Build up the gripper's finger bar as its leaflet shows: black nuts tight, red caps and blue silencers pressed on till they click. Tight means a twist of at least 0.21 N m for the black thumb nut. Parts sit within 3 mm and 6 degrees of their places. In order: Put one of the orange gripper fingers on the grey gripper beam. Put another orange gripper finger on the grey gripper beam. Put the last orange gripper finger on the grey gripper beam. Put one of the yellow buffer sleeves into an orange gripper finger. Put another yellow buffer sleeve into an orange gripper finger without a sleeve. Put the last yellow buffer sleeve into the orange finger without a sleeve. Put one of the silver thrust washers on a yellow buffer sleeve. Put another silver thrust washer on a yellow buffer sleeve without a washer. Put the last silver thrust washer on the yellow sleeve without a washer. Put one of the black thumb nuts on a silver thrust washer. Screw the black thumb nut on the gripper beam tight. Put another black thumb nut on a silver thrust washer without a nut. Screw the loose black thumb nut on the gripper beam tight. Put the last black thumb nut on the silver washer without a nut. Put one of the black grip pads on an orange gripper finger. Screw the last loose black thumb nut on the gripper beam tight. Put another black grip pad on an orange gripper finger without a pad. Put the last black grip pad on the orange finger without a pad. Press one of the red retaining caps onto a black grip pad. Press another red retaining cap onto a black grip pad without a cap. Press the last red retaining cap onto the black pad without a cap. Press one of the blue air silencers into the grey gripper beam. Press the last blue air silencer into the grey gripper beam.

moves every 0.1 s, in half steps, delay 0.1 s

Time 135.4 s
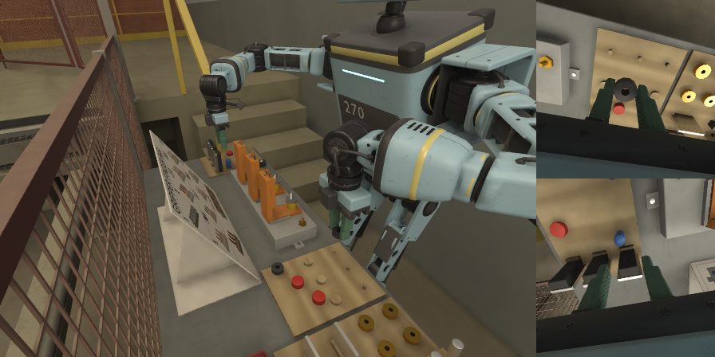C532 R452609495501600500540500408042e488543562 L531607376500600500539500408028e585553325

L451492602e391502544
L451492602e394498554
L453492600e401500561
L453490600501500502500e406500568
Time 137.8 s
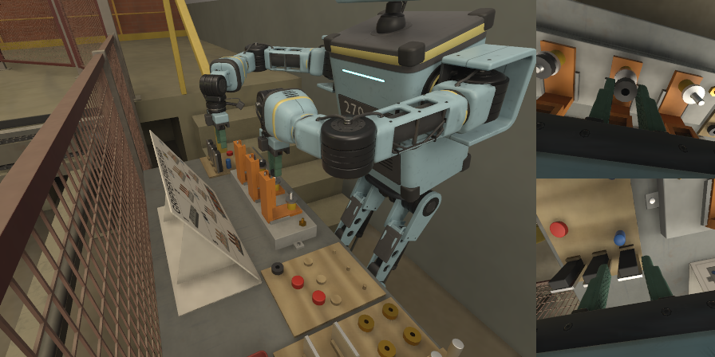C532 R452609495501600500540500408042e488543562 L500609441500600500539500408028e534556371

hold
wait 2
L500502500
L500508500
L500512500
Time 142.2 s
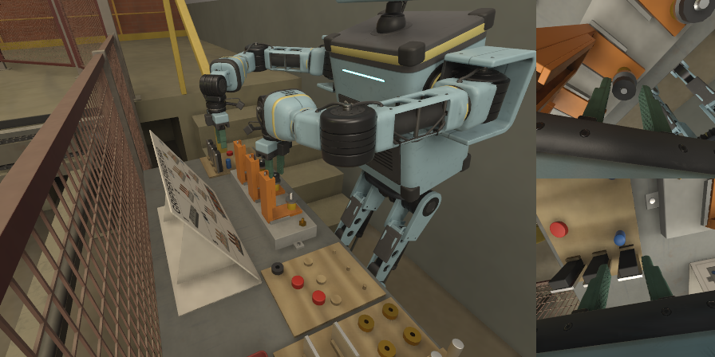C532 R452609495501600500540500408042e488543562 L500612441500600500549500587037e533551371

L500500500500382500500
L500500500497382499500
L500500500497380499500e499504503
L500500500498380501500
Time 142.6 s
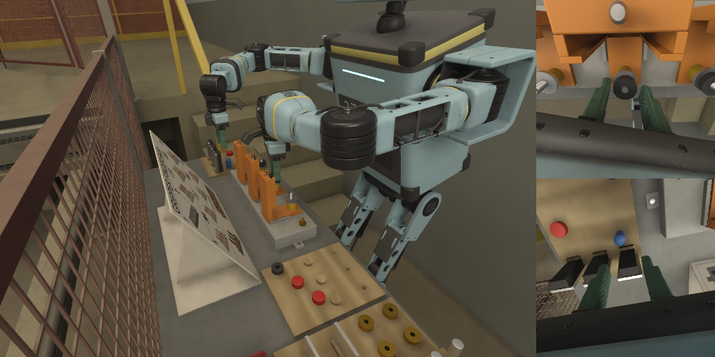C532 R452609495501600500540500408042e488543562 L500612441500600500463500593037e533552372

L500500500498382501500
L500500500500382500500e502504499
L500500500500382500500
L499500498498382501500
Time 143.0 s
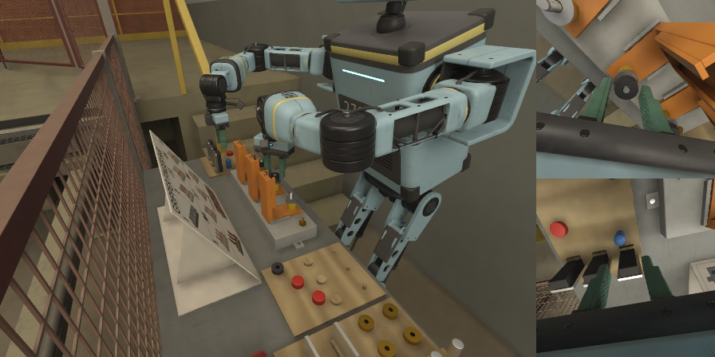C532 R452609495501600500540500408042e488543562 L500612441500600500405500530037e534553371

L500502500497380499500e500508500
L500500500500382500500
L500500500500382500500
L500500500498382501500e500506500
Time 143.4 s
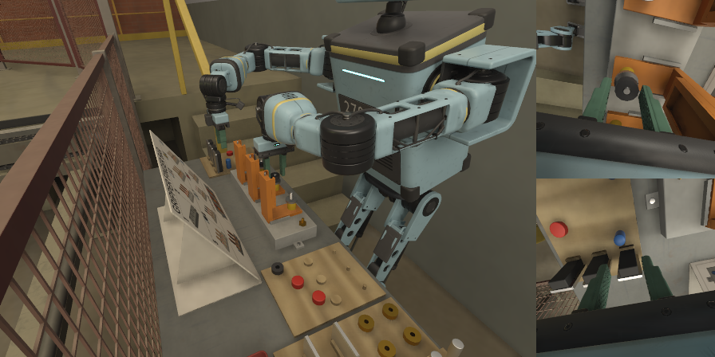C532 R452609495501600500540500408042e488543562 L500612441500600500417500445037e534555371

L500500500498382501500
L500500500500382500500
L500500500500380500500e502508499
L500500500497382499500
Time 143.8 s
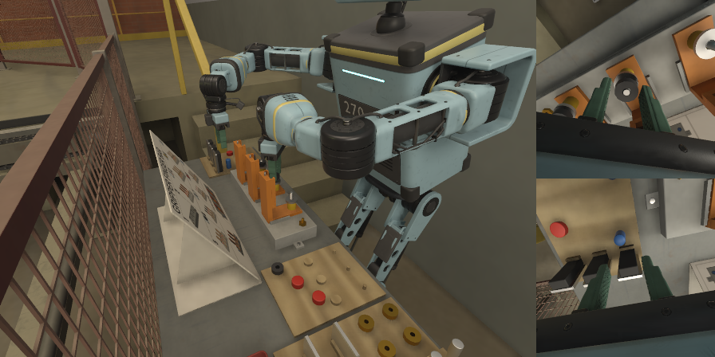C532 R452609495501600500540500408042e488543562 L500612441500600500491500400037e534557371

L500500500498382501500
L500502500500382500500e502510499
L500500500500382500500
L500500500498382501500
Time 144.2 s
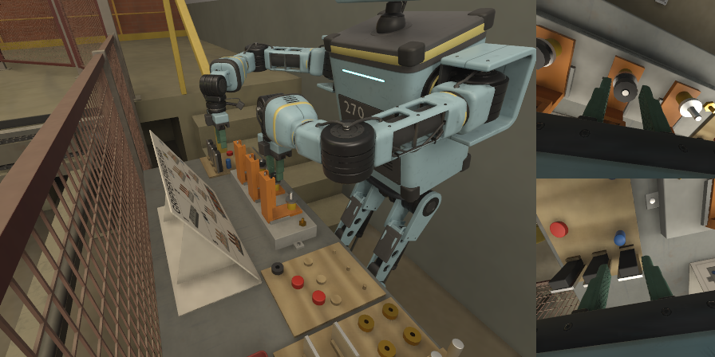C532 R452609495501600500540500408042e488543562 L500612441500600500572500430037e534559372

L502500499498382501500
L500500500500388500463e502510499
L500500500500430500500
hold
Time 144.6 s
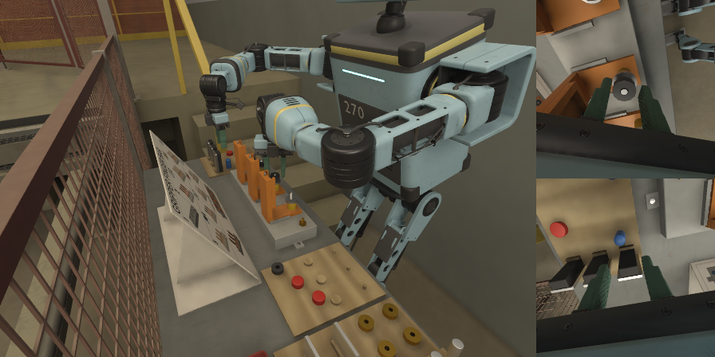C532 R452609495501600500540500408042e488543562 L500612441500600500600500505029e534561372

hold
hold
hold
L504500499500550500500
L504500499500600500500
